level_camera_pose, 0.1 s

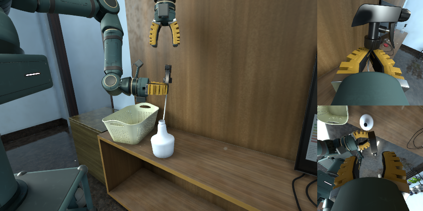R 24 -42 612, -5 99 -9, 99 4 -13, 51. L 18 117 611, 99 12 -6, -6 0 -100, 0. Camera 411, -2 28 96, 100 6 0
R506490403495599491599504487051 L505529403599512494494500400000

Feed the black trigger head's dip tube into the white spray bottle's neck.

R505490407496599491600504494050 L504527404600504494494500400000
